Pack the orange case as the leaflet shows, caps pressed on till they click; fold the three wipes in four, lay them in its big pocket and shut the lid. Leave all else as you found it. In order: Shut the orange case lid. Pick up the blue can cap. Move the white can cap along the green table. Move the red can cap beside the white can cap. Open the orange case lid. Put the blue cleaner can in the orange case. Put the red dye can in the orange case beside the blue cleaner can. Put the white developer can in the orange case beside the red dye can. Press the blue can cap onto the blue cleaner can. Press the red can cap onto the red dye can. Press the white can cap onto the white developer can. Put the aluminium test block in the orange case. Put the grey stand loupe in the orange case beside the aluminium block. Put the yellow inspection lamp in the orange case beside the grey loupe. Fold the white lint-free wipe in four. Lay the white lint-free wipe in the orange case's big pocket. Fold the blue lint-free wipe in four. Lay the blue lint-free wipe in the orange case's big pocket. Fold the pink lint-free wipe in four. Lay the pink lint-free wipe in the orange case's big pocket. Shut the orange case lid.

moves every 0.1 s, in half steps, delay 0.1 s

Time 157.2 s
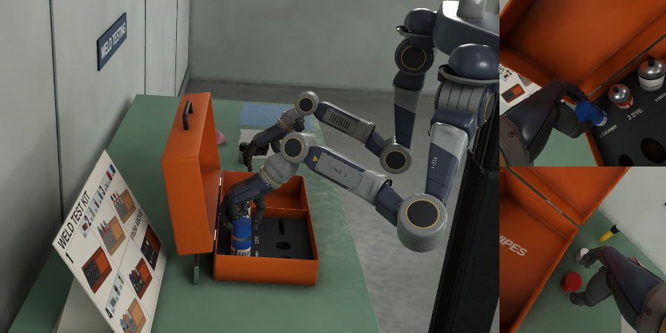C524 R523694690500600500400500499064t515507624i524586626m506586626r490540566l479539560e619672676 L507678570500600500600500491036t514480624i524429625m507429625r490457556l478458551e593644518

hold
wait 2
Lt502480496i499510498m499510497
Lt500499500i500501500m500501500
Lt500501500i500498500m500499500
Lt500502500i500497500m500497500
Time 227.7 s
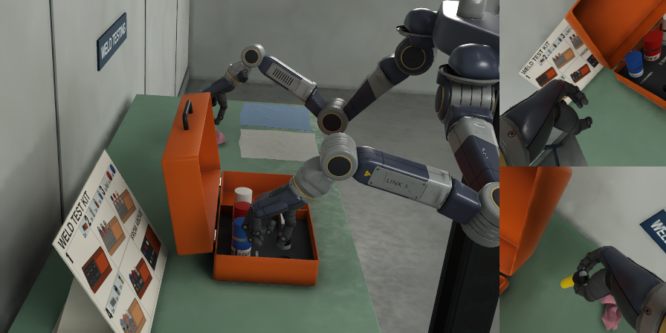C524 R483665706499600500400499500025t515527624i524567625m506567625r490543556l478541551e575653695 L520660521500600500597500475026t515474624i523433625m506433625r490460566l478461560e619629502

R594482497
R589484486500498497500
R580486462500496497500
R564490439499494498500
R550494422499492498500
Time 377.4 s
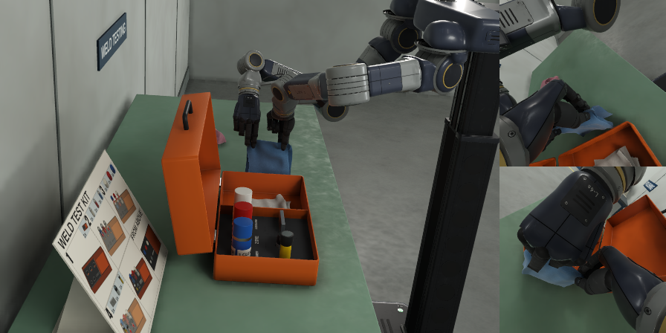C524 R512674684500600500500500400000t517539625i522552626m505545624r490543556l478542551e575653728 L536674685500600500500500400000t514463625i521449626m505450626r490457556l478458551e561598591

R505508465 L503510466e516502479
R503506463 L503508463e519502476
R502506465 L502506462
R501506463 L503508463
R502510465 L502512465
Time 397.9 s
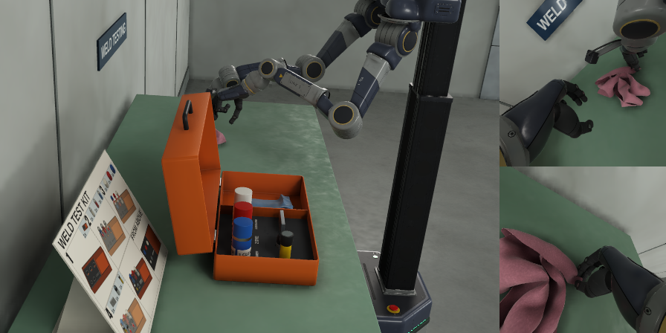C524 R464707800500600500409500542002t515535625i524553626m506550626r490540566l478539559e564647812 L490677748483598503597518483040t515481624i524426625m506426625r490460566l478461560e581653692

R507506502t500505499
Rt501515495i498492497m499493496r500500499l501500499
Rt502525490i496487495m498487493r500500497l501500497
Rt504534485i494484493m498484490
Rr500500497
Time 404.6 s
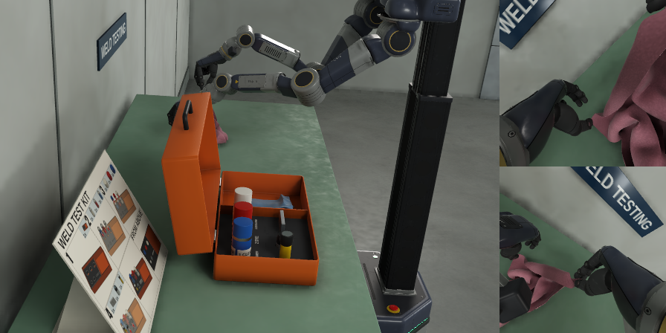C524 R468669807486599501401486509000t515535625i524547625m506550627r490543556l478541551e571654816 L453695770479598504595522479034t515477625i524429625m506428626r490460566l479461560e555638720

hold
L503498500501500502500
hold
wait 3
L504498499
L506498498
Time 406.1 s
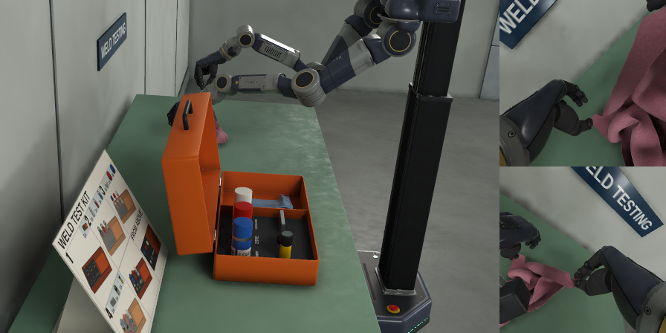C524 R468669807486599501401486509000t515535625i524547625m506550627r490543556l478541551e571654816 L453696770478597505595523480034t515477625i524429625m506428626r490460566l479461560e555638720

L504522502
L504524502
L503522500
L503520497
L504516499
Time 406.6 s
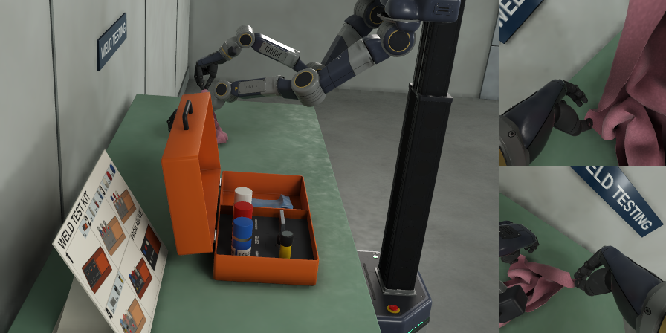C524 R468669807486599501401486509000t515535625i524547625m506550627r490543556l478541551e571654816 L453702770478597505595522480034t515477625i524429625m506428626r490460566l479461560e555639723

L504512502
L503508500
hold
hold
hold
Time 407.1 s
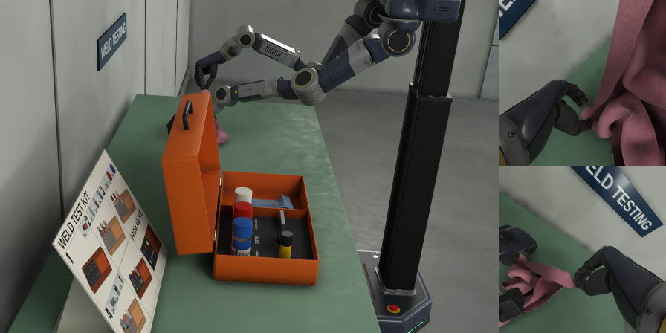C524 R468669807486599501401486509000t515535625i524547625m506550627r490543556l478541551e571654816 L453705770478597505595523480033t515477625i524429625m506428626r490460566l479461560e555639725

Lt500497500i500502501m500503500
Lt500494500i500504501m500506500
Li500505500
Lt500495500i500507500m500506500
L504500502t500496500i500507500m500506500
Lt500496500i500506500m500506500
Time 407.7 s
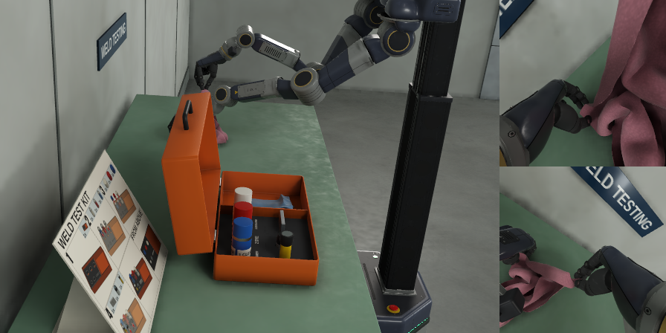C524 R468669807486599501401486509000t515535625i524547625m506550627r490543556l478541551e571654816 L453706770478597505595522480020t515470624i524435626m506435626r490460566l479461560e555639725

L504498499t500496500i500507500m500506500
Lt500496500i500507500m500506500
Lt500496500i500507500m500506500
Lt500495500i500507499m500506499
Lt500495500i500507499m500506499
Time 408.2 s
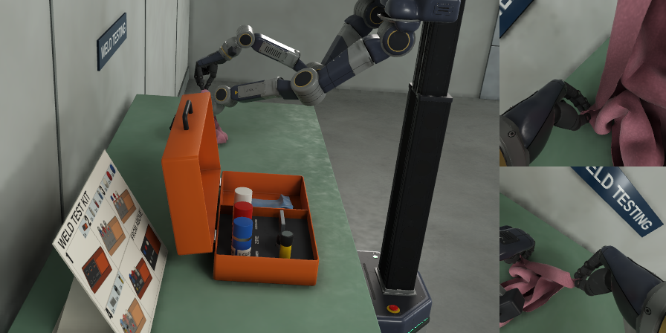C524 R468669807486599501401486509000t515535625i524547625m506550627r490543556l478541551e571654816 L453706770478597505595522480004t515464625i524445626m506445626r490460566l479461560e555639725

Lt500495500i500506499m500506500
Lt500495500i500505499m500505500
Lt500493500m500505500
Lt500492499
Lt500488496i497506498m499507497r500500499l500500499
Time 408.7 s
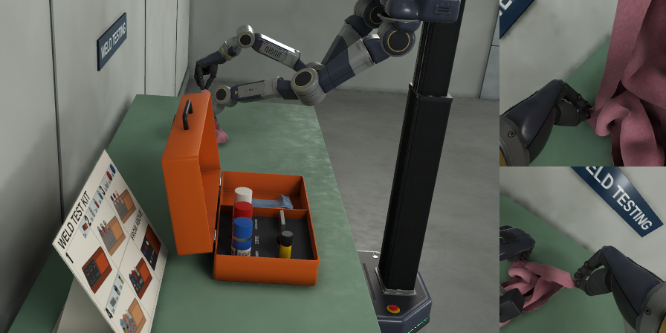C524 R468669807486599501401486509000t515535625i524547625m506550627r490543556l478541551e571654816 L453706770478597505595523480000t515462626i525451625m507450627r490460566l479461560e555639725

Lt502477490i495511495m498513493r500500497l500500497
Lt503467484i494516493m497517490
Lr500500497
Lr500500497l501499497
hold
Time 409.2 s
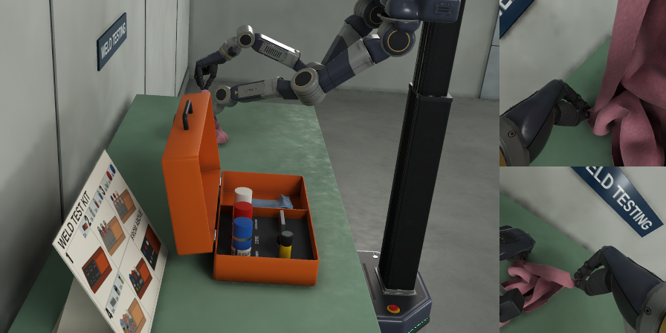C524 R468669807486599501401486509000t515535625i524547625m506550627r490543556l478541551e571654816 L453706770478597505595523480000t515460625i523452625m507452626r490460563l479461557e555639725

L503500500r500500497
Lr500500497l500500498
Ll500500498
L506500501r500499497l500500498
Ll500499498
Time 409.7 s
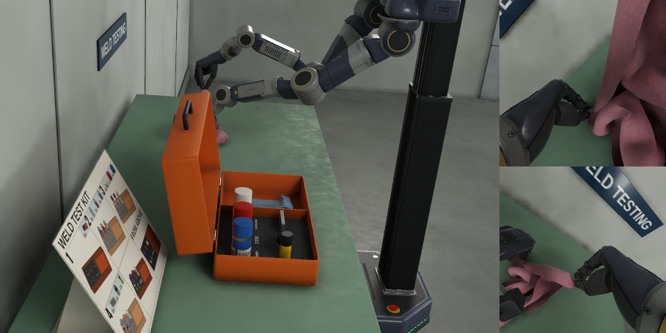C524 R468669807486599501401486509000t515535625i524547625m506550627r490543556l478541551e571654816 L453706770478597505595523480000t515460625i523452625m507452626r490460559l479460553e555639726

L504502499
Lr499499499
Ll500499499
L504502499r499499499
Lr500498499
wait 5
L506496498
L507486496500498500500
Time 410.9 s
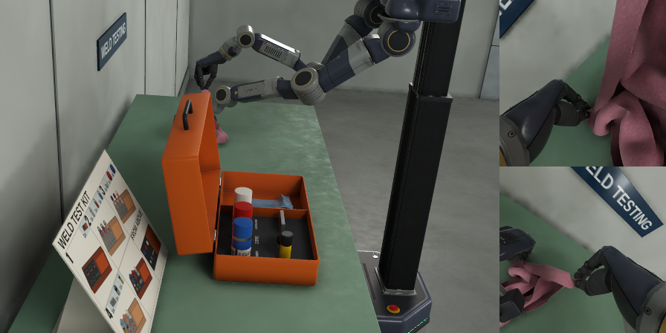C524 R468669807486599501401486509000t515535625i524547625m506550627r490543556l478541551e571654816 L453706770478597505595523480000t515460625i523452625m507452626r490457556l478458551e555639726

L511476494e501500476
L512466493500498500500e500498472
L512464493500498500500e502500475
L512466495500498500500e502502480
L512470495500498500500e502500483
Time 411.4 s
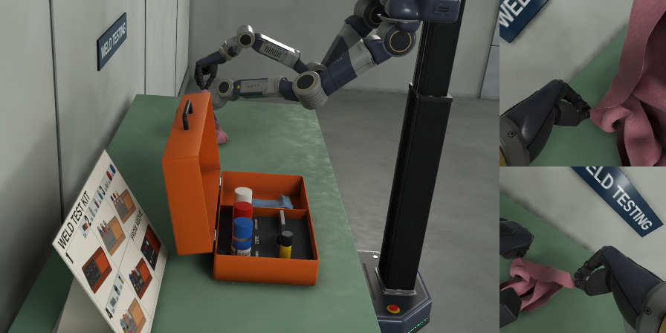C524 R468669807486599501401486509000t515535625i524547625m506550627r490543556l478541551e571654816 L455699768478597504596523482000t515460625i523453625m507452626r490457556l478458551e556640719

L511474494500498500500
L507480496500498500500
L506486498
hold
L503496500
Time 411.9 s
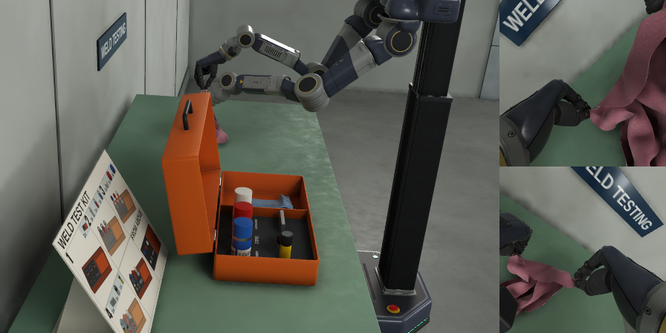C524 R468669807486599501401486509000t515535625i524547625m506550627r490543556l478541551e571654816 L457694767478597504596523483000t515460625i523452625m507452626r490457556l478458551e557641715

hold
hold
R503498500501498502500 L508488494500498500500
R501496502 L513476487500496500500
R501494502 L515466480500496500500
R501492502500498503500 L516458476500496500500
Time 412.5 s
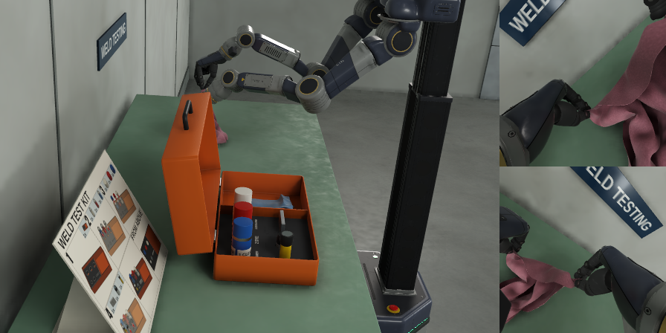C524 R468668807486599501401486508000t515535625i524547625m506550627r490543556l478541551e571654816 L458690765478597504596522485000t515460625i523452625m507452626r490457556l478458551e558641713

R503492503500496503500 L519454473500494500500
R503492503 L521454475500494500500
R501492504500498503500 L519454476500494500500
R501492504500496503500 L518454475499494498500
R503492503 L519454476499494498500e501490476
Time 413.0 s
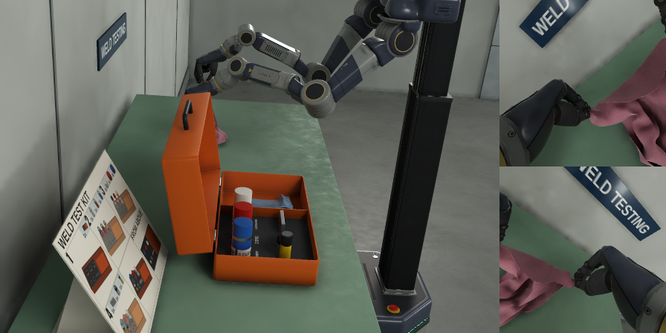C524 R468667808484599501401484505000t515535625i524547625m506550627r490543556l478541551e571654816 L463678758477597503597523490000t515460625i523452625m507452626r490457556l478458551e561642705

R504488502500498503500 L521454478500496500500
R506480501501498504500 L519452479500496503500
R508474501499496506500 L518450485500494503500
R511468501501496507500 L518450487500494503500
R514464501501498507500 L518450490500494503500
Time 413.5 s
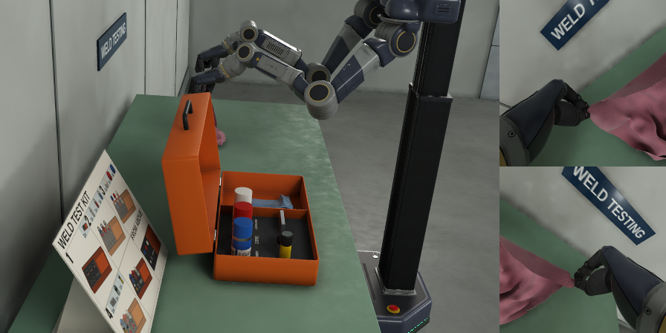C524 R469662808480598500402480502000t515535625i524547625m506550627r490543556l478541551e572655817 L467665753476597501597524495000t515460625i523452625m507452626r490457556l478458551e563641699

R514460498501498507500 L518448493500496503500
R514460498501498507500 L518448493500496503500e494484489
R514458498498498507500 L518448493500496503500e492482491
R514456498498498507500 L517446496501496504500e492484494
R513452500501498507500 L517446499501498504500e492484494
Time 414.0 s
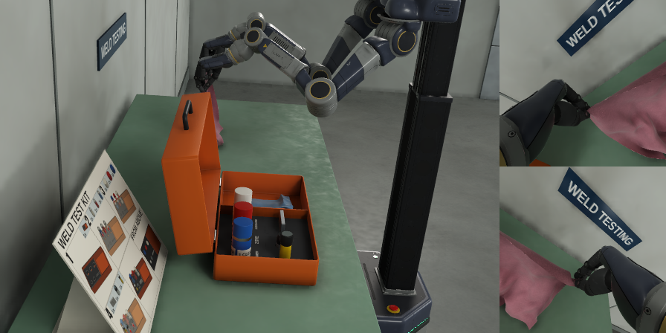C524 R472651808474596500404474501000t515535625i524547625m506550627r490543556l478541551e572655816 L472651750473596500596527499000t515460625i523452625m507452626r490457556l478458551e562638697

R514450501501498507500 L514446498499498506500
R514448501499500506500 L514446498499498506500
R514448501501500504500 L514448498499500506500
R513452500501500504500 L513452500
R511458501500500503500 L511458501500500503500
